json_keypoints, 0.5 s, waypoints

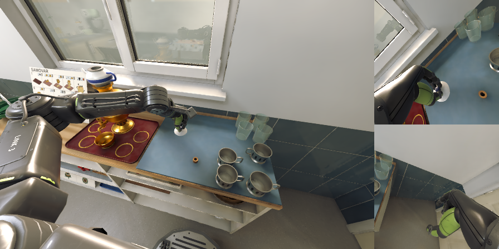R 341 -442 302, -1 -1 -100, 88 -48 0, 38, tips 15 10 124, 15 84 125, 6 43 74, -10 40 66, -22 39 60. L 481 145 155, 0 0 -100, -98 20 0, 6, tips 15 -36 124, 23 -56 124, 6 -59 125, -10 -42 56, -22 -42 51. Base. Head 14 43. Camera 102 19 544, 71 18 -68, 25 -97 0
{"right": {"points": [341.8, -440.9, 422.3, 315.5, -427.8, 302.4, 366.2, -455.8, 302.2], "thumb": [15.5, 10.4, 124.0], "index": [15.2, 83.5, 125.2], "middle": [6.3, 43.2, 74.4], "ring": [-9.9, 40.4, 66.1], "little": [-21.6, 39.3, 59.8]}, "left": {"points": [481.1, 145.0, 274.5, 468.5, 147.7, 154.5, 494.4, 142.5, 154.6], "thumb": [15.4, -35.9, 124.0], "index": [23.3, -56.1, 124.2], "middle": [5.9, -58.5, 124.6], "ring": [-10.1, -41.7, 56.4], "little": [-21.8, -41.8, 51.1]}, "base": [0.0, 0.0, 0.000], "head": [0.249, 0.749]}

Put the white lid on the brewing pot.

{"right": {"points": [341.5, -440.6, 422.6, 315.1, -427.4, 302.7, 366.0, -455.5, 302.6], "thumb": [15.4, 10.5, 124.0], "index": [15.4, 83.2, 125.2], "middle": [6.4, 43.2, 74.6], "ring": [-9.9, 40.5, 65.6], "little": [-21.4, 39.3, 59.9]}, "left": {"points": [477.7, 253.3, 364.6, 467.1, 253.4, 244.7, 487.1, 253.9, 244.6], "thumb": [16.5, -53.4, 117.5], "index": [21.7, -49.0, 121.4], "middle": [5.8, -50.2, 120.7], "ring": [-10.2, -43.6, 55.6], "little": [-21.2, -41.1, 51.5]}, "base": [0.0, 0.1, 0.000], "head": [0.248, 0.749]}
